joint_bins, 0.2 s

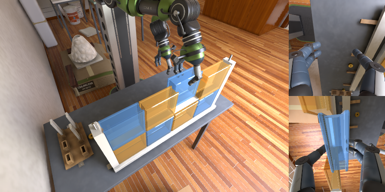R joints -14 34 61 -10 -58 -164, 719 -86 316, -3 -1 -100, -100 0 3, 44, tips 0 -30 144, 12 31 146, -12 31 146. L joints -34 -2 84 -26 -52 -136, 448 20 152, -3 0 -100, 100 -1 -3, 81, tips 0 50 145, 12 -49 147, -12 -48 146. Torso joints 835. Base. Camera 1016 -453 706, -58 34 -74, 53 85 -3

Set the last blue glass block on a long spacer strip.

129 138 108 128 138 129 59 128 128 128 128 128 128 128 128 128 128 128 128 128 128 128 165 128 128 128 128 128 128 128 128 128 128 128 128 128
